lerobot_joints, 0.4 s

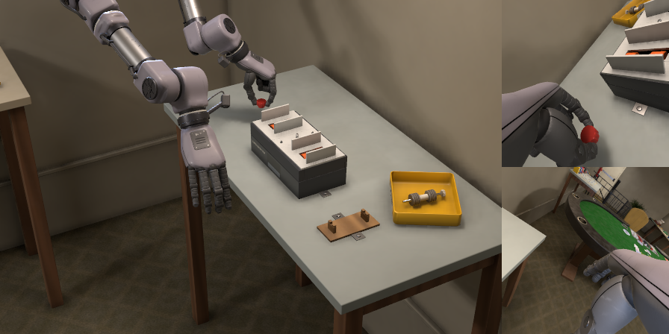R joints 41 -18 26 147 35 -151, 621 44 166, 0 0 -100, 100 0 0, 96, tips 15 -12 123, 26 105 124, 5 106 125, -16 106 122, -40 102 103. L joints -39 -3 88 -53 -46 103, 146 332 73, 0 -1 -100, -37 -93 1, 8, tips 14 -31 124, 22 -64 125, 5 -43 67, -11 -40 59, -27 -38 54. Torso joints 761. Base. Camera 1942 -349 1124, -79 28 -55, 35 94 -2
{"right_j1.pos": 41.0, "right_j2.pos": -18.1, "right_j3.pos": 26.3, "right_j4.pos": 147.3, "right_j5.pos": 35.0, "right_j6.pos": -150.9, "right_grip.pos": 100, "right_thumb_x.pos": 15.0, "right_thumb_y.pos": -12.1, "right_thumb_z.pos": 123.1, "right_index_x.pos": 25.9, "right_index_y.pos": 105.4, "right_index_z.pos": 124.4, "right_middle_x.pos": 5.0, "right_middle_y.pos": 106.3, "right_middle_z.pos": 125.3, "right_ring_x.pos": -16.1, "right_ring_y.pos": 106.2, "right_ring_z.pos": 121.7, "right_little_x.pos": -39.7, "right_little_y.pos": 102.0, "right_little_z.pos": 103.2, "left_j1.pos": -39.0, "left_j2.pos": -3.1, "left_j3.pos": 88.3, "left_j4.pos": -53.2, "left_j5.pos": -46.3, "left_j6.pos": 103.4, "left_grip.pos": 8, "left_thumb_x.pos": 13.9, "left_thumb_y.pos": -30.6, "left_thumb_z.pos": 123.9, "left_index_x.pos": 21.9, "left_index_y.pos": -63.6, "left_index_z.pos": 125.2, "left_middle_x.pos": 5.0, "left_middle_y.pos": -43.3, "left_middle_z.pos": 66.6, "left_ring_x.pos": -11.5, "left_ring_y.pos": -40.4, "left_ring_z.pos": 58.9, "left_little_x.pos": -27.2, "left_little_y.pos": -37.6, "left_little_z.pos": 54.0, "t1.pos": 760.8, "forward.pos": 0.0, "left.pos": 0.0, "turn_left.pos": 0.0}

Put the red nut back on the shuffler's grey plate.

{"right_j1.pos": 41.0, "right_j2.pos": -18.1, "right_j3.pos": 26.3, "right_j4.pos": 147.2, "right_j5.pos": 35.0, "right_j6.pos": -150.9, "right_grip.pos": 100, "right_thumb_x.pos": 15.0, "right_thumb_y.pos": -12.0, "right_thumb_z.pos": 123.1, "right_index_x.pos": 25.9, "right_index_y.pos": 105.4, "right_index_z.pos": 124.4, "right_middle_x.pos": 5.0, "right_middle_y.pos": 106.3, "right_middle_z.pos": 125.3, "right_ring_x.pos": -16.1, "right_ring_y.pos": 106.2, "right_ring_z.pos": 121.8, "right_little_x.pos": -39.7, "right_little_y.pos": 102.0, "right_little_z.pos": 103.2, "left_j1.pos": -36.0, "left_j2.pos": 7.4, "left_j3.pos": 103.0, "left_j4.pos": -34.2, "left_j5.pos": -60.7, "left_j6.pos": 90.4, "left_grip.pos": 0, "left_thumb_x.pos": 17.2, "left_thumb_y.pos": -45.6, "left_thumb_z.pos": 119.5, "left_index_x.pos": 21.0, "left_index_y.pos": -48.7, "left_index_z.pos": 120.0, "left_middle_x.pos": 5.0, "left_middle_y.pos": -43.3, "left_middle_z.pos": 64.1, "left_ring_x.pos": -11.5, "left_ring_y.pos": -41.4, "left_ring_z.pos": 56.4, "left_little_x.pos": -27.2, "left_little_y.pos": -39.0, "left_little_z.pos": 52.0, "t1.pos": 760.7, "forward.pos": 0.1, "left.pos": 0.1, "turn_left.pos": 0.0}
